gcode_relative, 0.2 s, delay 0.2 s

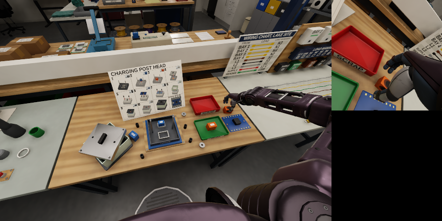R 489 -470 109, 1 0 -100, 99 -17 1, 50, tips 13 8 104, 20 71 105, 5 70 105, -9 35 54, -18 33 49. Base. Head -13 52. Camera 124 -20 641, 61 -13 -78, -22 -98 0

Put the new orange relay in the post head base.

G91 G1 X-21.6 Y38.0 Z-14.2 A0.3 B-0.1 C3.7 S50.2
M100 (ring) 0.0 -0.5 1.3
